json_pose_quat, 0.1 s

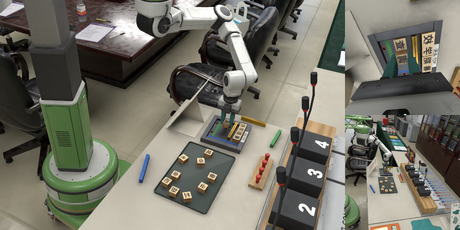R 665 -54 57, -1 0 -100, 92 -40 -1, 29. Base. Camera 429 -1313 1042, -1 80 -61, 100 3 3
{"arm": {"position": [0.665, -0.054, 0.057], "rotation": [0.003, -0.836, -0.548, 0.002], "gripper": 0.029}, "base": [0.000, 0.000, 0.000]}

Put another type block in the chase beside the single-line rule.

{"arm": {"position": [0.665, -0.054, 0.044], "gripper": 0.019}}
